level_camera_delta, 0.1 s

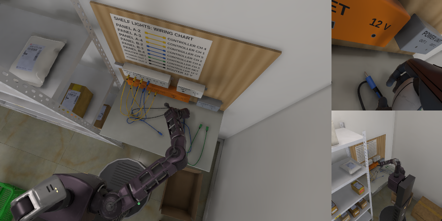R 116 1082 346, -3 100 2, 91 2 41, 12, tips 15 22 91, 15 57 92, 6 37 62, -8 34 56, -18 33 50. Base. Camera 1977, 1 94 33, 100 -1 0

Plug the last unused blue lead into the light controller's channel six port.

R508513500497528498501t500500500i500500500m500500499r500500500l500500500 B500500500
